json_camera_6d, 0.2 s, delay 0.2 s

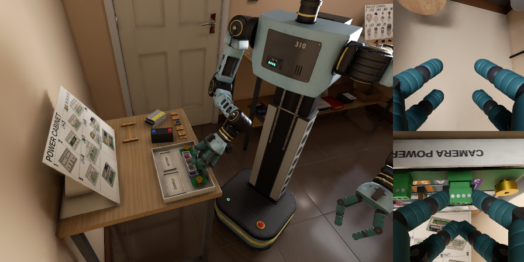R 2 118 911, -70 69 19, 36 56 -75, 15, tips 19 -13 129, 19 18 131, -19 5 130, -19 -4 131. L 395 251 622, -64 77 6, 58 53 -62, 30, tips 19 23 131, 19 -23 131, -19 -24 131, -19 23 131. Base. Camera 733, 2 -77 -64
{"right": {"position": [0.002, 0.118, 0.911], "rotation": [0.623, 0.452, 0.638, 0.357, 0.561, -0.746], "gripper": 0.015, "thumb": [0.019, -0.013, 0.129], "index": [0.019, 0.018, 0.131], "middle": [-0.019, 0.005, 0.130], "ring": [-0.019, -0.004, 0.131]}, "left": {"position": [0.395, 0.251, 0.622], "rotation": [0.508, 0.363, 0.781, 0.578, 0.529, -0.622], "gripper": 0.030, "thumb": [0.019, 0.023, 0.131], "index": [0.019, -0.023, 0.131], "middle": [-0.019, -0.024, 0.131], "ring": [-0.019, 0.023, 0.131]}, "base": [0.000, 0.000, 0.000]}

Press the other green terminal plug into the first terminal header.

{"right": {"position": [0.002, 0.125, 0.917], "rotation": [0.630, 0.444, 0.637, 0.357, 0.563, -0.745], "gripper": 0.000, "thumb": [0.019, 0.013, 0.115], "index": [0.019, -0.025, 0.100], "middle": [-0.019, -0.033, 0.097], "ring": [-0.019, 0.035, 0.096]}, "left": {"position": [0.396, 0.251, 0.622], "rotation": [0.509, 0.363, 0.781, 0.578, 0.529, -0.622], "gripper": 0.030, "thumb": [0.019, 0.023, 0.131], "index": [0.019, -0.023, 0.131], "middle": [-0.019, -0.024, 0.131], "ring": [-0.019, 0.023, 0.131]}, "base": [0.000, 0.000, 0.000]}
